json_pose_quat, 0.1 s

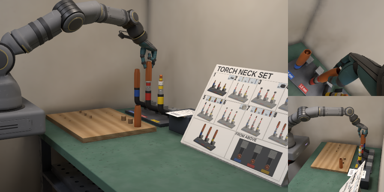R 679 101 231, -1 -1 -100, 100 2 -1, 12, tips 12 21 104, 13 55 105, 6 38 53. Base. Camera -169 -1265 396, 51 84 -18, 86 -52 1
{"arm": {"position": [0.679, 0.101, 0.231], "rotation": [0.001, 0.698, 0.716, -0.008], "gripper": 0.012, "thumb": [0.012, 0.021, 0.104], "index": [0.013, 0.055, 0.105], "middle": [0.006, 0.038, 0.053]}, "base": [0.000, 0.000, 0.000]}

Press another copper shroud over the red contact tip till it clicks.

{"arm": {"position": [0.677, 0.102, 0.224], "rotation": [0.008, 0.698, 0.716, 0.002], "gripper": 0.000, "thumb": [0.013, 0.037, 0.100], "index": [0.015, 0.040, 0.100], "middle": [0.006, 0.038, 0.052]}}
